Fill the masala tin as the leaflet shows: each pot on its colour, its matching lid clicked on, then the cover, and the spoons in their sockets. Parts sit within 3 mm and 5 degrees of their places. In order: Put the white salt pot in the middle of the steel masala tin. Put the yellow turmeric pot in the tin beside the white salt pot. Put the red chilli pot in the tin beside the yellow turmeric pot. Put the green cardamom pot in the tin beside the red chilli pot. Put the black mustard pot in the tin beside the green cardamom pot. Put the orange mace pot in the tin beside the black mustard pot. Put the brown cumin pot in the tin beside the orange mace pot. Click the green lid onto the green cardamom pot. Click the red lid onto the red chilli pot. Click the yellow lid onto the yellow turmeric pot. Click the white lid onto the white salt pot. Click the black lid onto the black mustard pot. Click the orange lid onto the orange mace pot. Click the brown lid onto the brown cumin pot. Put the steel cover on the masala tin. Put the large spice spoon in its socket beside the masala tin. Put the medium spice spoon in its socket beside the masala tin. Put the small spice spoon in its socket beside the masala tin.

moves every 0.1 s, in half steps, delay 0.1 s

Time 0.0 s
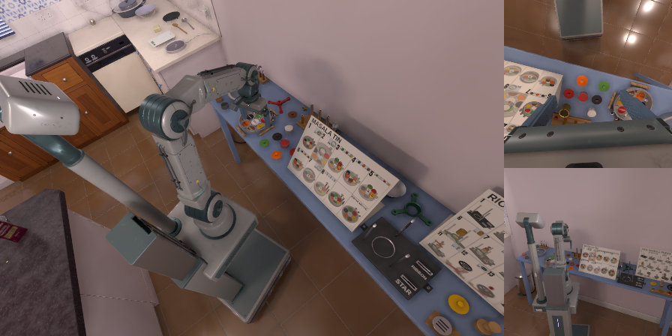C555 R471671425501600500419500559110e427585354

hold
B501500503
B505500509
B511500519
B516500530
B521501539
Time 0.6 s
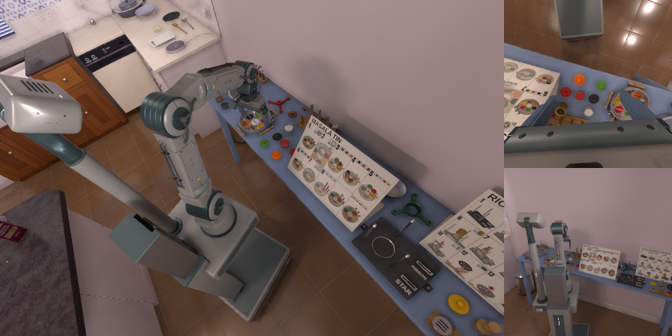C555 R469671430501600500417500556110e427585356

R498500501 B526501548
B530502554
B534502561
B537502566
R498500501 B540503571
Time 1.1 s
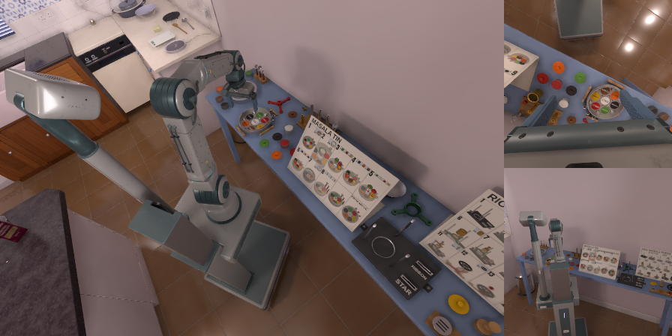C555 R455671453501600500408500539110e429585371

B543503577
B545503580
B545503580
B545504582
B546504582
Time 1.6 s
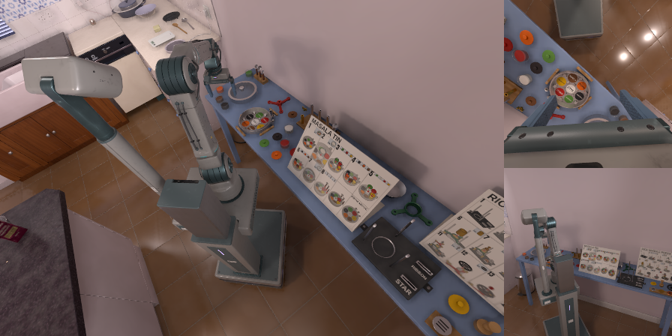C555 R427671481500600500401500511110e426585395

B545504579
B543503575
B541503572
B539503569
B535503564
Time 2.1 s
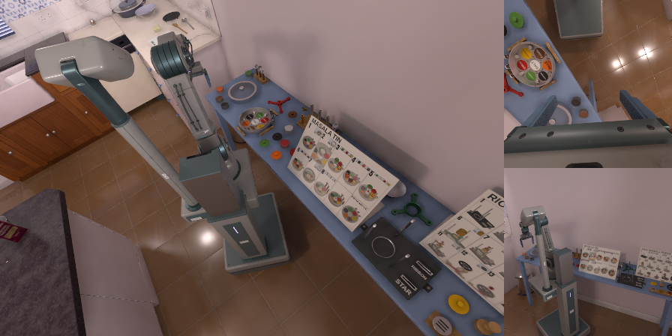C555 R393671500500600501402500482110e416585418

B531502555
B527502546
B523502539
R502500500 B518501532
B513501522
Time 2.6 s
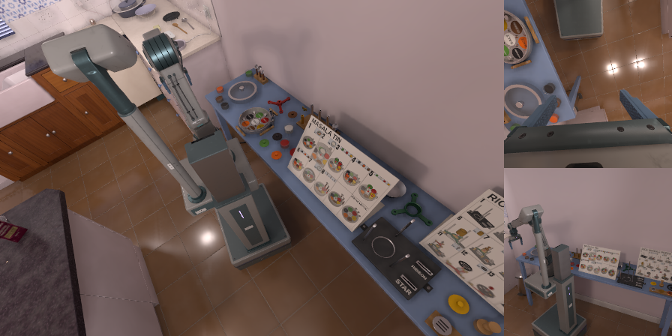C555 R368671507500600501407501463110e406585431

B508501513
R502500501 B502501507
B493501504
R503498499 B482501506
B472500512
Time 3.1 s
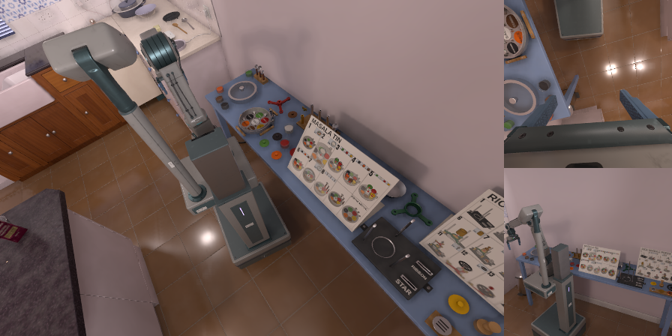C555 R365671507500600500408500461110e403585433

B462500518
B453499521
B446499521
B440499523
B435498523
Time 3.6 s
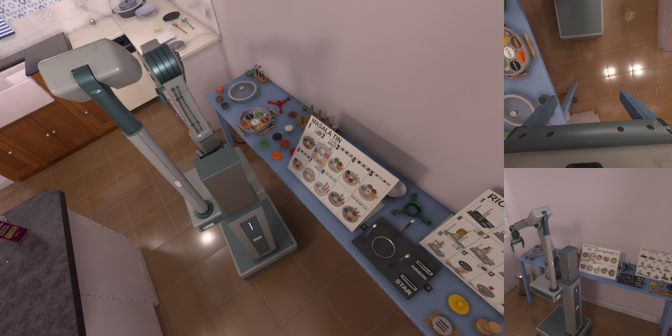C555 R370671482500600501410500456110e411585413

B432498524
B432498523
R500500500 B433498521
B435498521
B439498519
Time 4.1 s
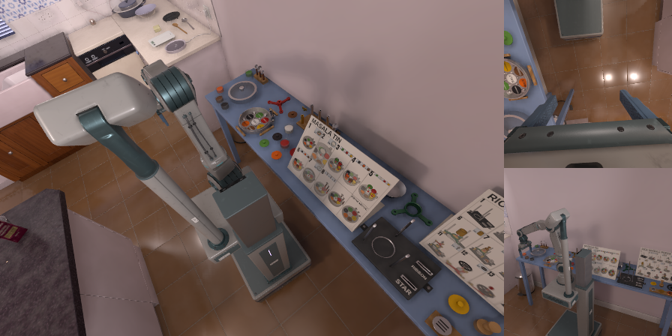C555 R379671445500600501414500449110e426585380

B445498516
B452498513
B461499510
B471499506
B481499503
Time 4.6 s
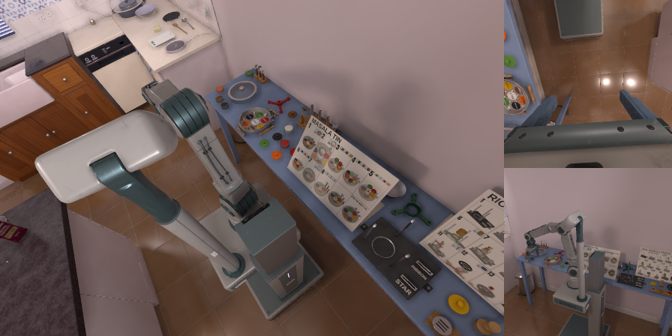C555 R388671419500600501417500445110e439585355

hold
hold
hold
hold
hold
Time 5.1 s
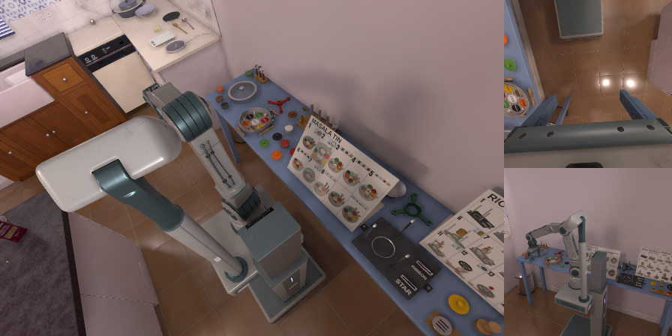C555 R389671416500600501417500444110e441585351

hold
hold
R519508508500504500460 B500500500
R538518518497510501500
R561530530497516501500
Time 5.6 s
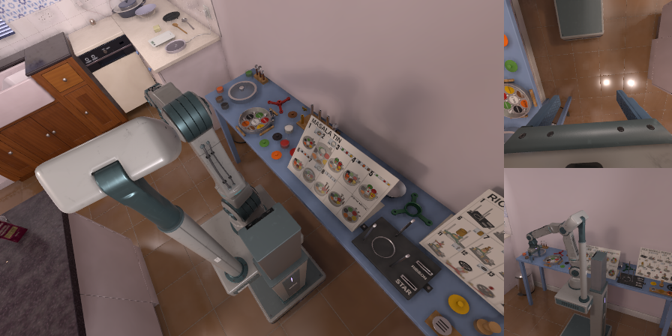C555 R392672417500600501416500446083e442585351

R575538538500520500500
R586542543500522500500
R591544546500524500500
R593546547500524500500
R593546547501524498500
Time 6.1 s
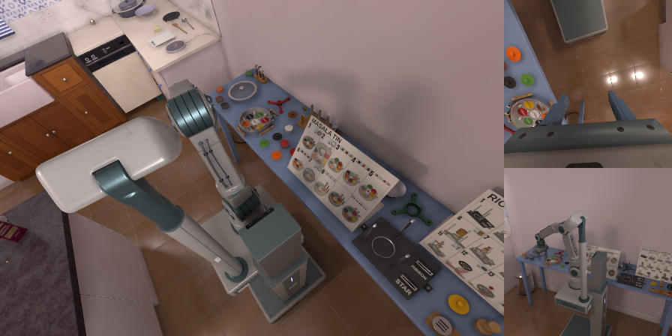C555 R413683428499600499407499464070e443586355

R593546547501524498500
R593546547501524498500
R593546547500526500500
R593546547502526501500
R593546547503524499500
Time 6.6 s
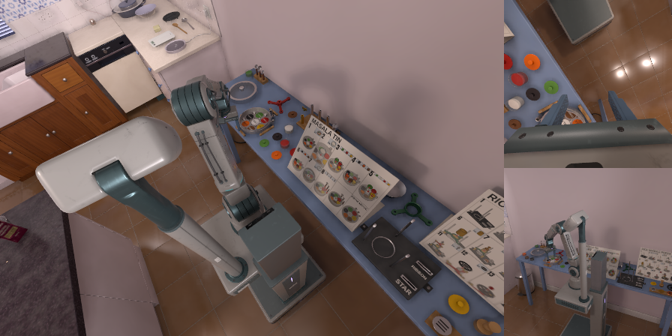C555 R438696441499600499401499486070e442589366

R591546546501524498500
R594546546500524500500
R593546547500524500500
R593546547501524498500
R591546546501524498500
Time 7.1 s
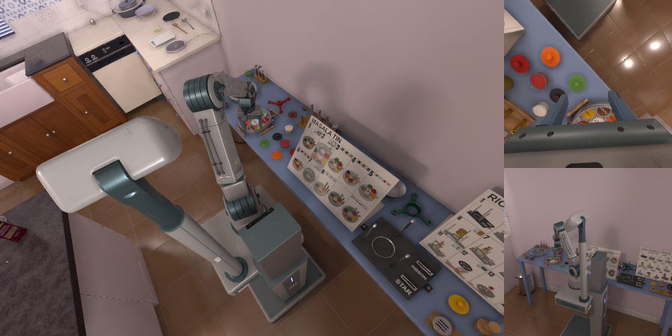C555 R464708453500600499400500509070e444596384

R592546545500524500500
R594546546502524501500
R593546547503524499500
R591544546501524498500
R587544544500524500500
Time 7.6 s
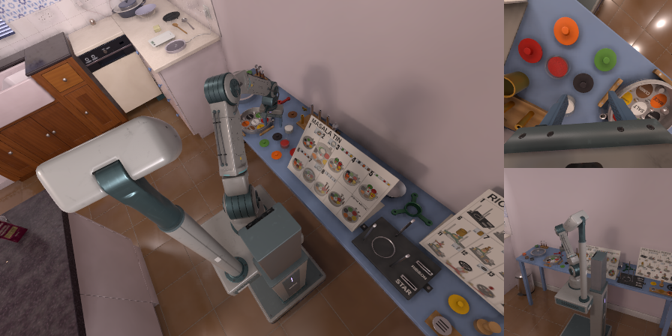C555 R489720466500600500405500531070e453609402

R580540541500522500500
R563532531501516498500
R542522523503510499500
R521510511503506499500e507518513
hold
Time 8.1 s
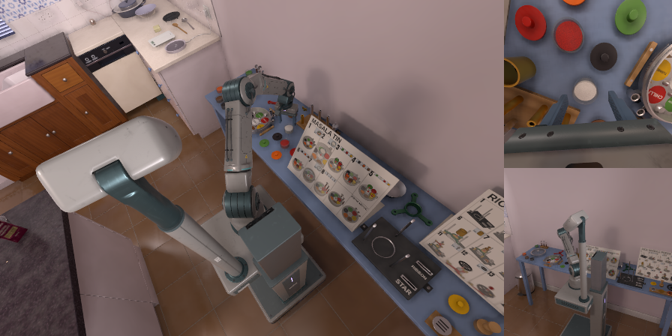C555 R506729474500600500411500545070e463622414

R497498501500500500500
hold
hold
R501514498500500500496
R503526499
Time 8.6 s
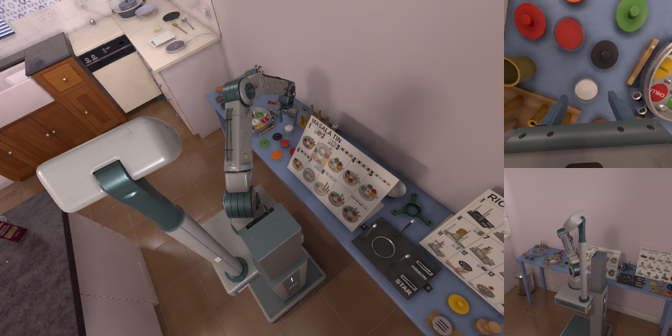C555 R506729475500600500411500546068e462623415

R503534499
R503534499
R501530498
R503524499
R502514501
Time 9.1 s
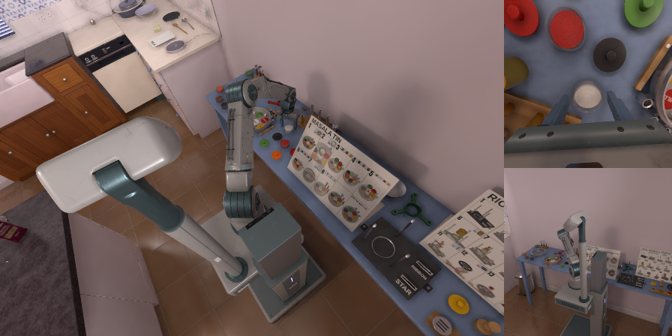C555 R506738474500600500411500546066e464627417

R500504500
hold
R500500500500500500475
R500500500
hold
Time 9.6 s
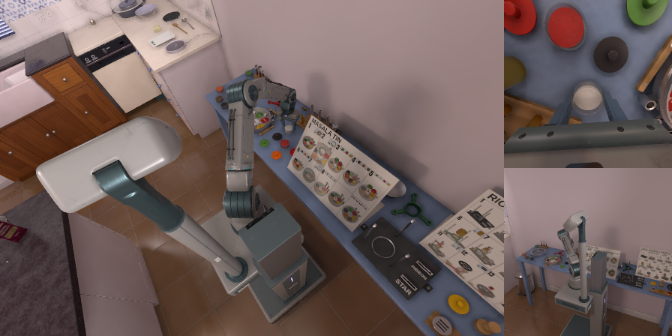C555 R507739474500600500411500546052e464628418

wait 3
R497480501
R491460504
R472444514
R451438528
R432442538
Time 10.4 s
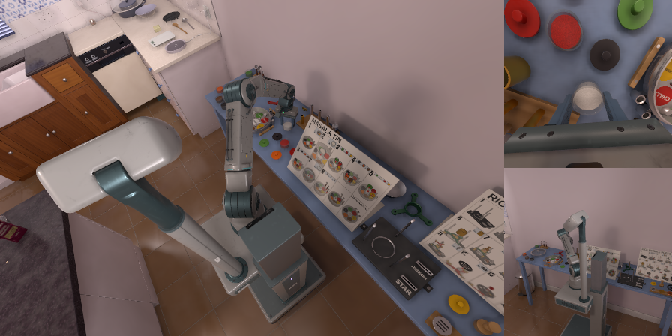C555 R504732475500600500411500546052e462625416

R419454541
R412470546
R408484548
R407500550
R410510549
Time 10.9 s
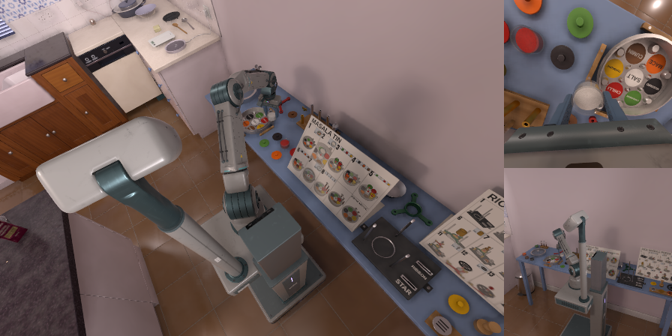C555 R483721487500600500411500546052e450624415

R415520545
R424524541
R440520531
R459514521
R478506511
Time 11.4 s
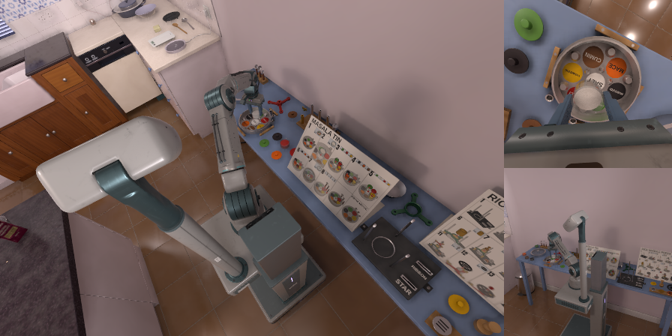C555 R461726499500600499411500546052e441633420

hold
R500500500
hold
hold
hold
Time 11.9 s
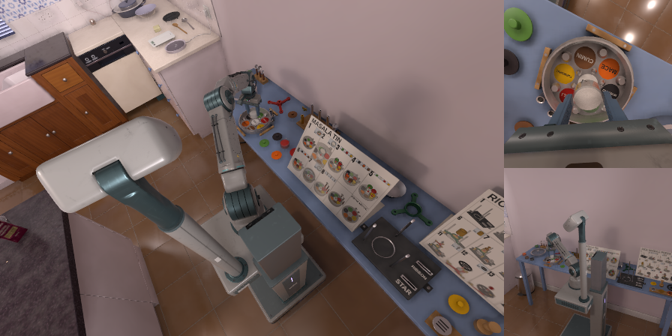C555 R459727500500600500411500546052e441634421

R499518497
R498534495
R497540496
R498534499
R500532500
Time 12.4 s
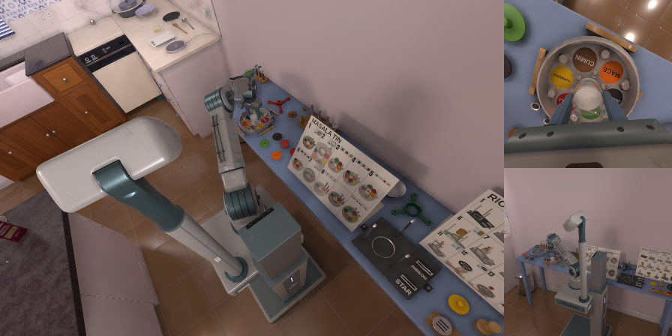C555 R458733500500600500411500546052e440636422

R500528500
R500516500
hold
hold
R501502498500500500510
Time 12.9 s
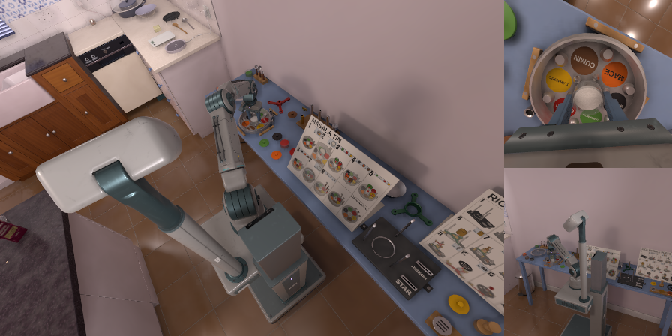C555 R458738500500600500411500546052e440639423

R501502498500500500505
hold
R500500500
R500486500e492496498
R500462500
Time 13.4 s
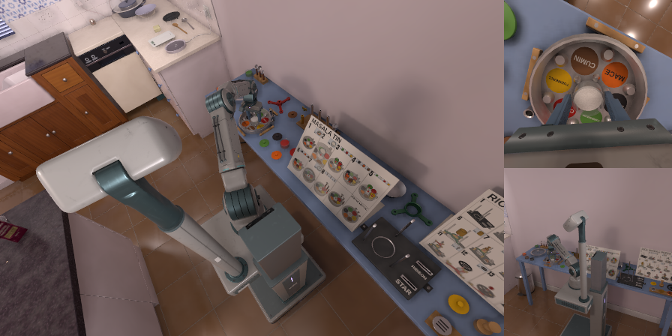C555 R458738499499600500411500546057e440639423

R507448499500502500500
R523450494500506500500
R550462486500514500513
R578468476500520500500
R596474470500526500500
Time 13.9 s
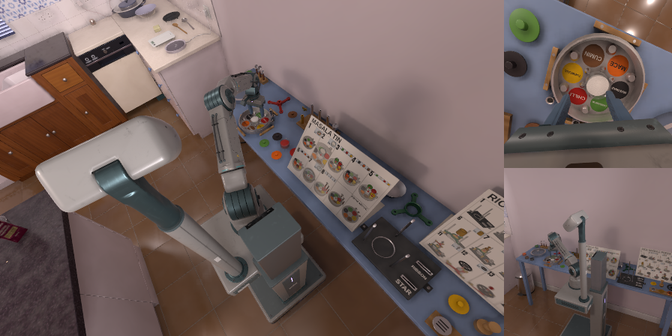C555 R466726497500600500415500552070e442633421

R602476466500528500500
R602478462498528499500
R601478459498530499500
R601480456500530500500
R600478454500530500500
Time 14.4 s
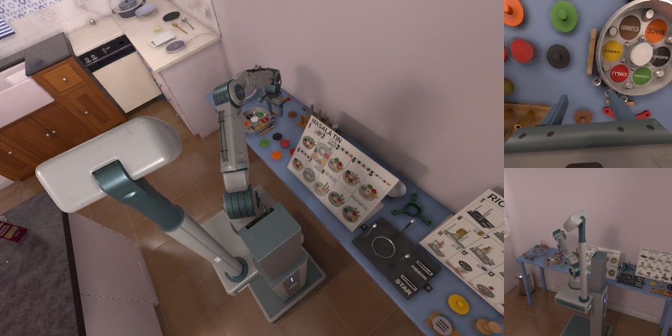C555 R493720487500600500431500573070e453627418

R598478448500530500500
R596478447500530500500
R595478444498530499500
R593480441498528499500e533490488
R589478439500530500500
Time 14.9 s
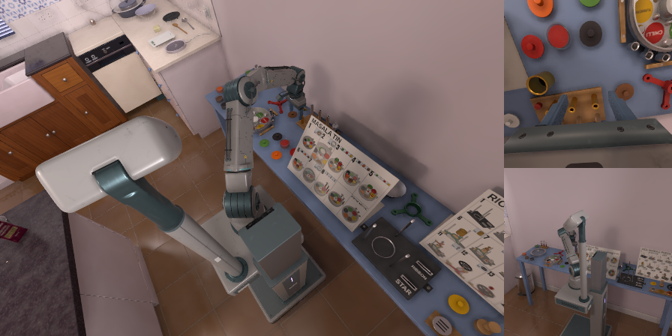C555 R519714473500600500454500589070e464622414

R588478438500530500500
R589478432500530500500
R585480430500530500500
R582478428498530499500
R581480425498530499500
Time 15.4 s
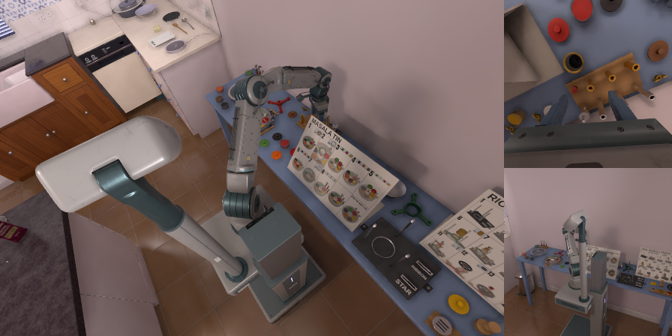C555 R543709455499600500481500598070e474619409

R577484423500530500500
R576488418500530500500
R572496416500530500500
R570506415498530499500e539508487
R568522416498528499500e540516492
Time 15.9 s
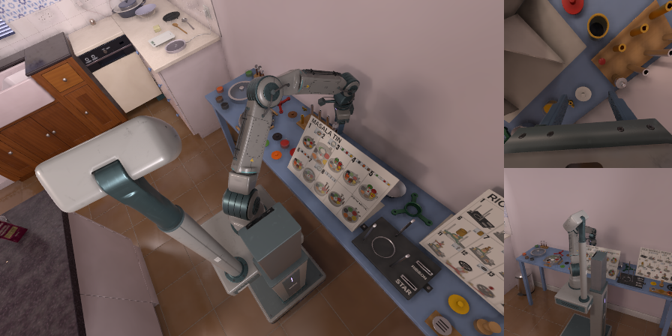C555 R563706433499600500509500600070e485617403

R561538419500528500500
R556552421501526498500
R550562423501524498500
R544564426500522500500
R542562430498522499500
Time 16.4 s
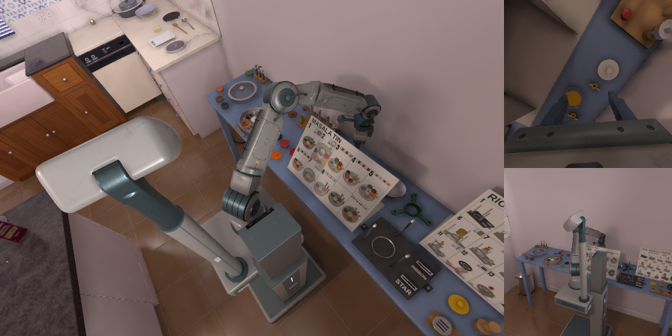C555 R578719411500600500533500595070e498623401

R535552439498518499500
R524540456500512500500
R514524474501508498500
R507508488
R501500498500500500500
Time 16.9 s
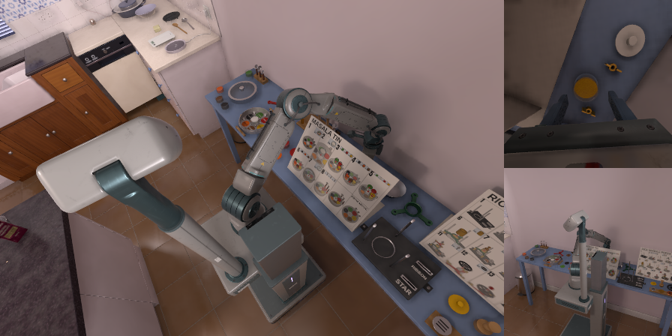C555 R585729399500600500544500590070e508629399

hold
hold
R498512499500500500496
R499526497
R502534496
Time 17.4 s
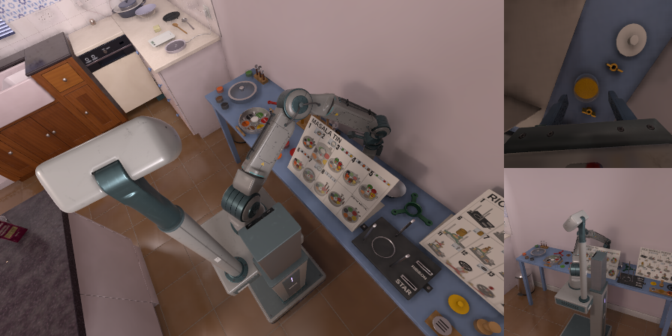C555 R585731399500600500544500590066e508630399

R503534495
R502528496
R501522498
R500512500
R498504499
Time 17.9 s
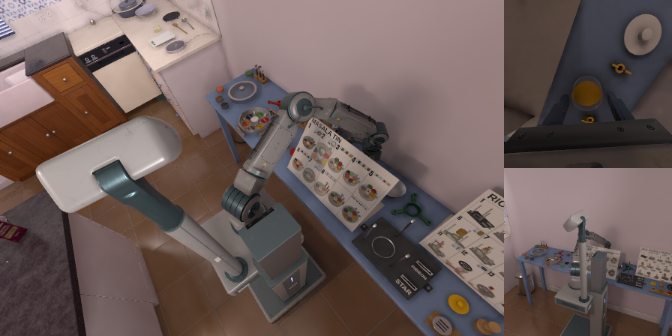C555 R586739398500600500544500590066e511634399

hold
R500500500500500500475
hold
hold
hold
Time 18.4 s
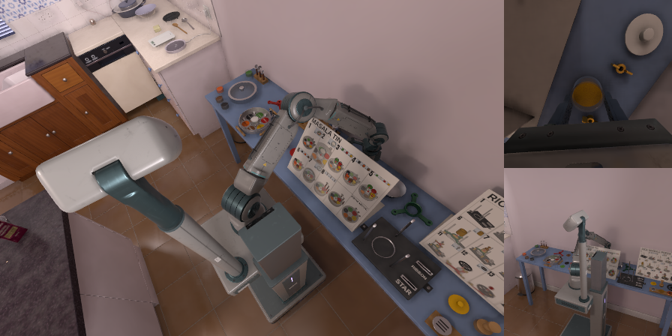C555 R586739398500600500544500590052e511634399

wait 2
R500480500
R500456500
R500430500e480470496
R500416500
R500408500
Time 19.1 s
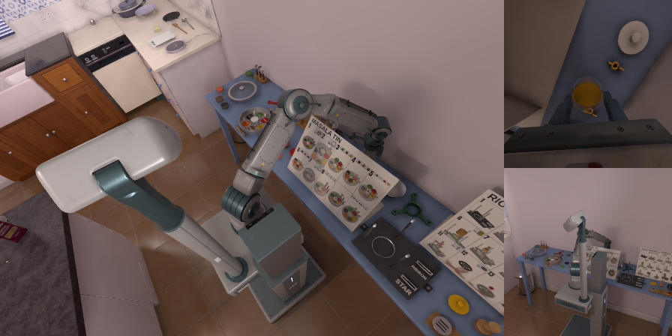C555 R586728398500600500544500590052e509630398

R500410500
R500430500
R502452501
R502476501
hold
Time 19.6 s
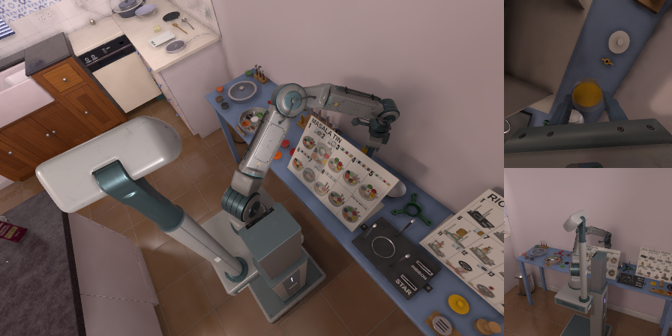C555 R586710398500600500544500590052e503621395

hold
hold
B502500500
B506500500
B513500500
B520500500
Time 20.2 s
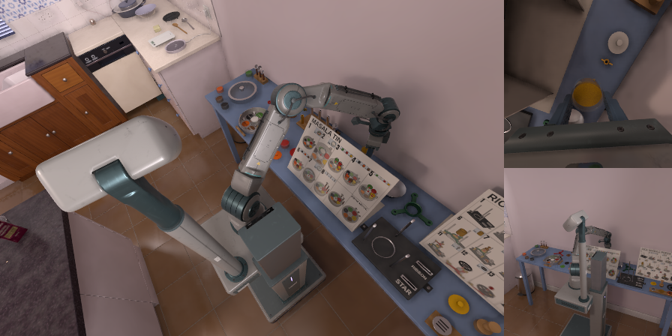C555 R585709399500600500544500590052e503621396

R497498501 B527500500
B534500500
B540500500
R499500502 B546500500
B551500499
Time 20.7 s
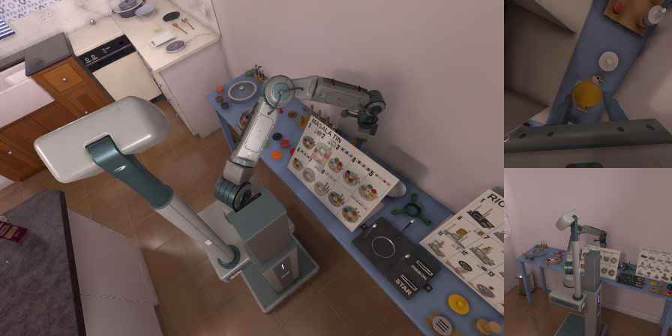C555 R577709412500600500544500590052e494621409

B556500499
B561500499
B564500499
B567500499
B570500499
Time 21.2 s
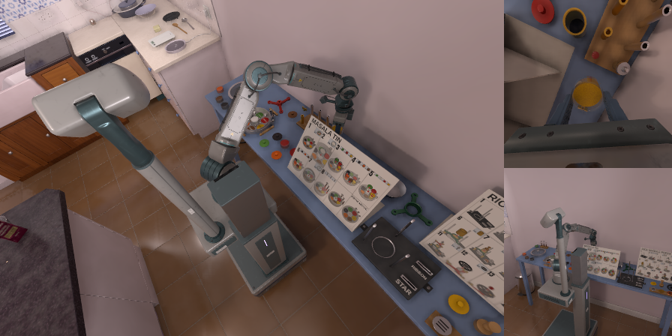C555 R560709437500600500545500590052e477621434

B572500499
B573500500
B573500500
B573500499
B572500499
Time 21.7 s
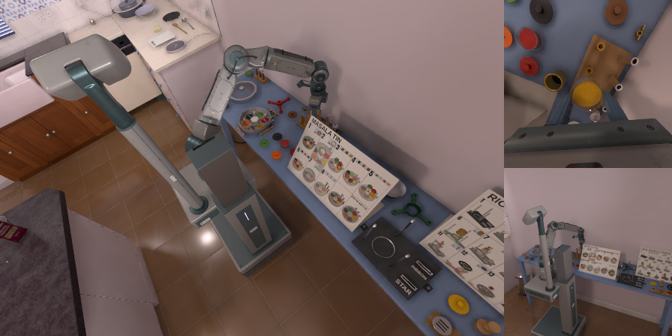C555 R539709469500600500545500589052e456621466

B571500499
B569500499
B566500499
B562500500
B557500500
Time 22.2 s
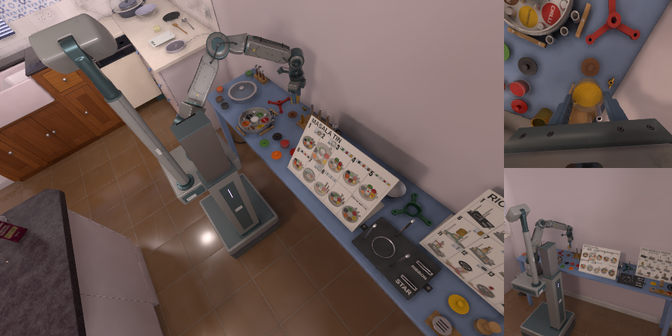C555 R518709500500600500545500589052e435621498

B553500500
B548500499
B542500499
B536500500
B530500500
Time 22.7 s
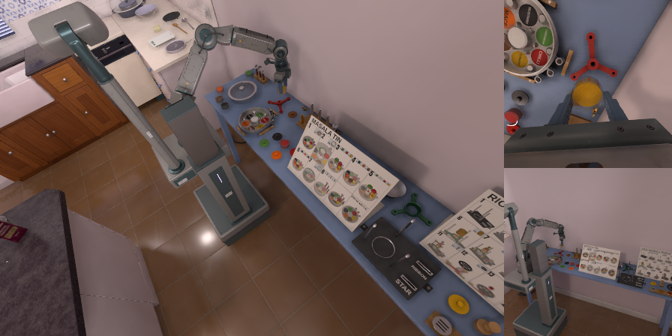C555 R503709523500600500545500589052e420621521

B523500500
B516500500
B509500500
hold
hold
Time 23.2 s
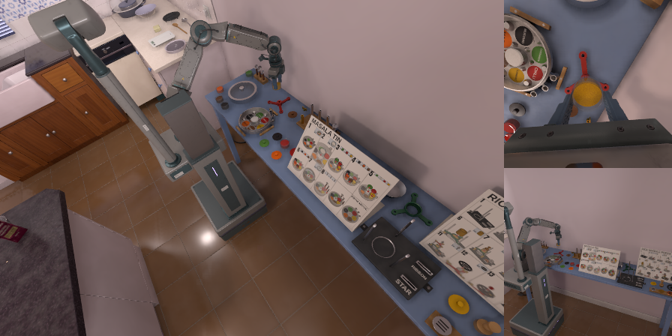C555 R497709533500600500545500589052e414621530

hold
hold
hold
hold
R491504486500504500500
R480510469500510500500
